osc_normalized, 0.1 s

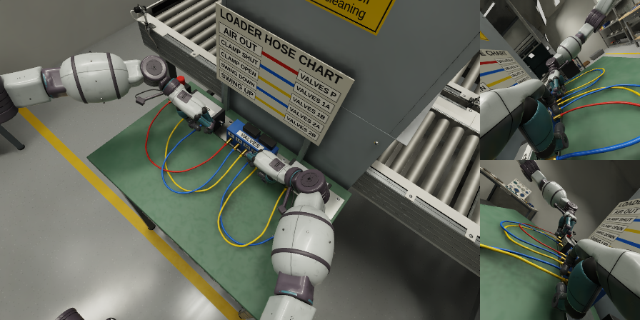R 884 -100 892, 13 40 -91, 8 91 42, 9, tips 24 38 133, 26 79 135, 8 55 91. L 856 119 939, 13 -38 -92, -11 91 -39, 9, tips 24 -37 134, 26 -79 135, 9 -54 93. Base. Camera 461 -324 1746, 42 29 -86, 65 -76 6

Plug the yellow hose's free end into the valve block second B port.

[0.000, 0.000, 0.000, 0.000, 0.000, 0.000, 0.86, 0.001, 0.010, -0.001, 0.000, 0.000, 0.000, 0.001, -0.001, 0.006, 0.000, 0.000, 0.000, 0.000, 0.000, 0.000, 0.85, 0.000, 0.000, 0.000, 0.000, 0.000, 0.000, 0.000, 0.000, 0.000, 0.000, 0.000, 0.000]
